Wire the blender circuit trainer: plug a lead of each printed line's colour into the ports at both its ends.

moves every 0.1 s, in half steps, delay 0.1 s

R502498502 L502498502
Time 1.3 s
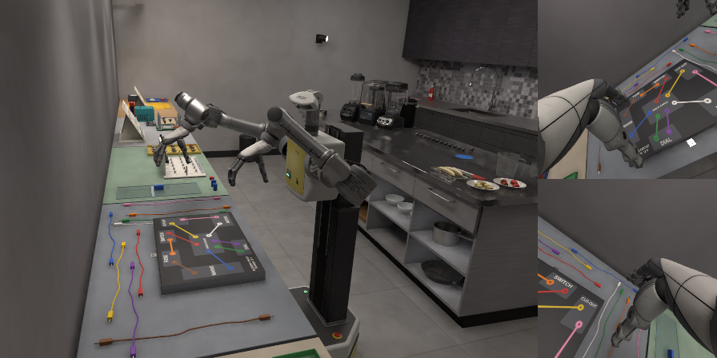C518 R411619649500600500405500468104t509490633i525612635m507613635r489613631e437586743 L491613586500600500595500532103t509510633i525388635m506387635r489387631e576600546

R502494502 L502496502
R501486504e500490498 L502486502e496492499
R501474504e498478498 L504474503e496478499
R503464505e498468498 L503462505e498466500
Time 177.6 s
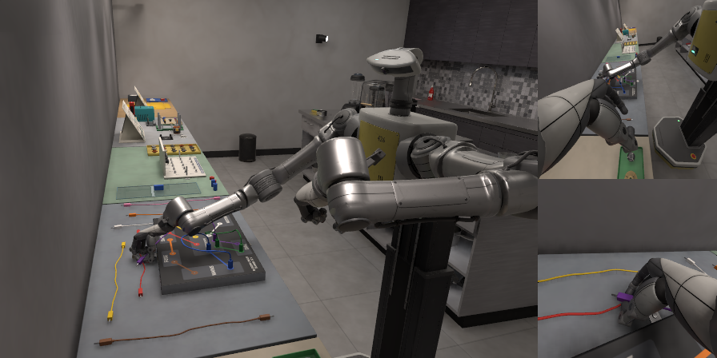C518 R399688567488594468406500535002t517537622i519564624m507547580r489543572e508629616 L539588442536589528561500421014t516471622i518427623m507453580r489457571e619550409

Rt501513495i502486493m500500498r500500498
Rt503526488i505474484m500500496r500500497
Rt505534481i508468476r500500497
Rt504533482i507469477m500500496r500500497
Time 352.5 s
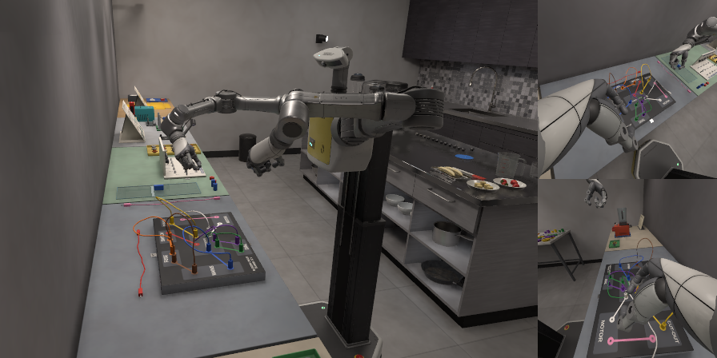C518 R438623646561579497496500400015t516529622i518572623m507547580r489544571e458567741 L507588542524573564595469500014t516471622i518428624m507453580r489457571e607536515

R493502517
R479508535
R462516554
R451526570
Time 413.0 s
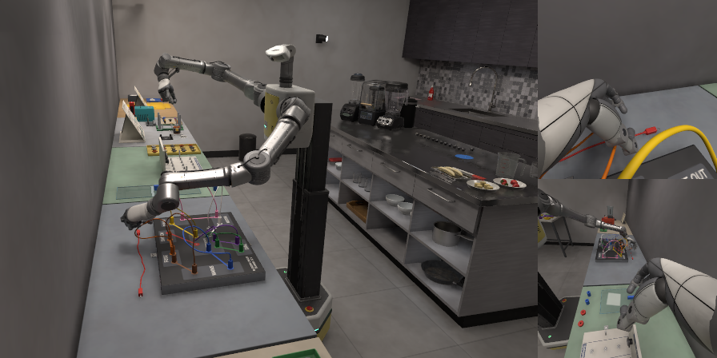C518 R377583816545589494487499401014t516529622i518573623m507547580r489544571e437542871 L385670606481579559595500531019t516474621i517424623m507453580r489456571e499610614

hold
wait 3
L502496500
hold
hold
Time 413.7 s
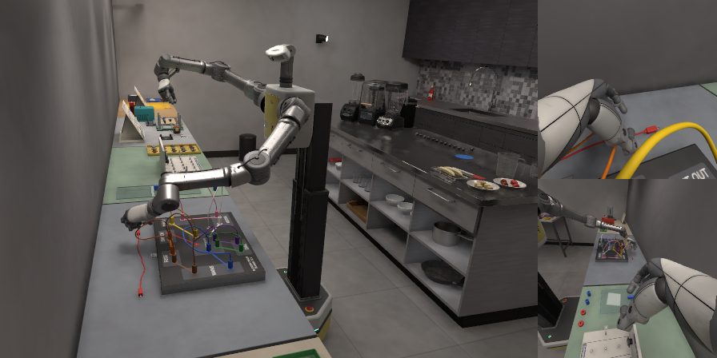C518 R377583816545589494487499401014t516529622i518573623m507547580r489544571e437542871 L385670606481579559595500531019t516474621i517424623m507453580r489456571e499610614

hold
L503498507500494500500
L501500514500488500500
L501510518500490502500
L499518518500494502500
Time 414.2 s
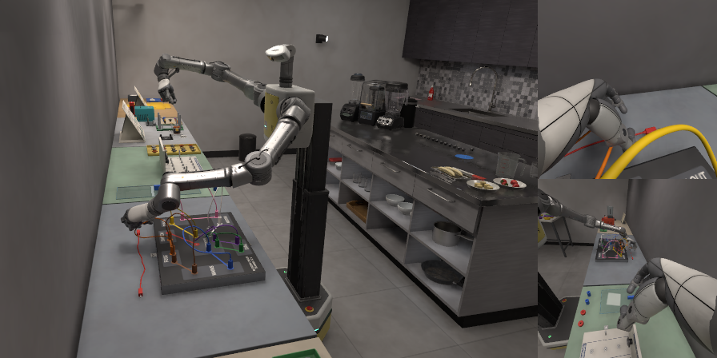C518 R377583816545589494487499401014t516529622i518573623m507547580r489544571e437542871 L385670608479579558594499535019t516474621i517424623m507453580r489456571e501611613

L499518514500494500500
L501512508
L502506502
hold
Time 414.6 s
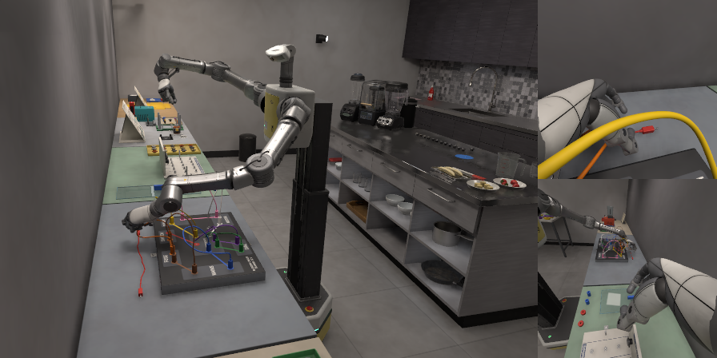C518 R377583816545589494487499401014t516529622i518573623m507547580r489544571e437542871 L384674610477579557592500538019t516474621i517424623m507453580r489456571e502613614

hold
L504496501
hold
L502498502
L498498512500504500500
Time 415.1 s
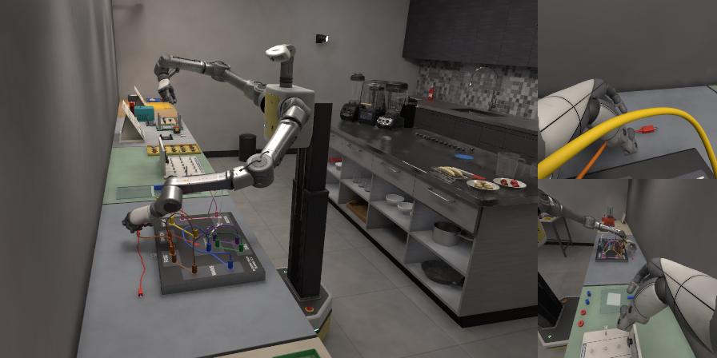C518 R377583816545589494487499401014t516529622i518573623m507547580r489544571e437542871 L384674610477579557592500538019t516474621i517424623m507453580r489456571e502613614

L491498525498508500500
L487502536498510500500
L486510542498508500500
L489522539500506500500
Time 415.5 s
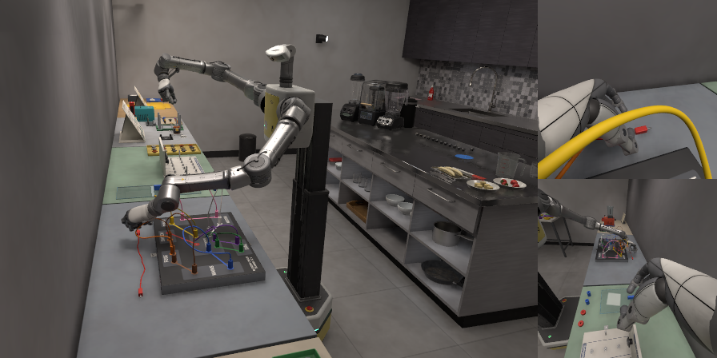C518 R377583816545589494487499401014t516529622i518573623m507547580r489544571e437542871 L382675616480579557594500533019t516474621i517424623m507453580r489456571e500614616

L492530533
L496538524
L500540512
L501534506
